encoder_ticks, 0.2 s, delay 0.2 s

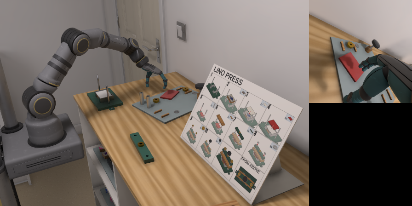R joints -8 37 20 80 -54 59 91, 588 117 1011, -1 0 -100, 75 -66 -1, 70, tips 13 -2 104, 20 80 105, 6 81 105. Torso joints 593. Base. Camera -3 -1289 1652, 34 83 -43, 91 -41 -7
1959,2474,2273,2959,1431,2714,3081,70,13,-2,104,20,80,105,6,81,105,593,0,0,2048

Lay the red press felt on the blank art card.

1937,2685,2229,2635,1453,2826,3055,70,12,-2,104,20,80,105,6,81,105,593,0,0,2048
